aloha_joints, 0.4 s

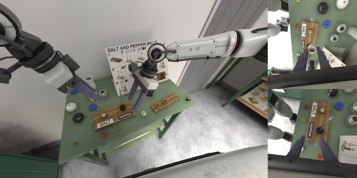R joints 107 39 -111 107 -62 61 -44, 410 -68 89, -11 37 -92, 98 22 -3, 55. L joints 136 41 -120 118 -60 58 2, 409 93 197, 15 -30 -94, 89 46 0, 32. Torso joints 359. Base. Camera 148 -17 469, 68 -14 -72, -21 -98 0
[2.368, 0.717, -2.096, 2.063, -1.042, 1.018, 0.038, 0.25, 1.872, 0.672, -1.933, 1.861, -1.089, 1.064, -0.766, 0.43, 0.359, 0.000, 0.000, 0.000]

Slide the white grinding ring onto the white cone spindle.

[2.269, 0.689, -2.214, 2.130, -1.222, 0.839, 0.116, 0.19, 1.872, 0.672, -1.933, 1.861, -1.088, 1.065, -0.766, 0.43, 0.359, 0.000, 0.000, 0.000]
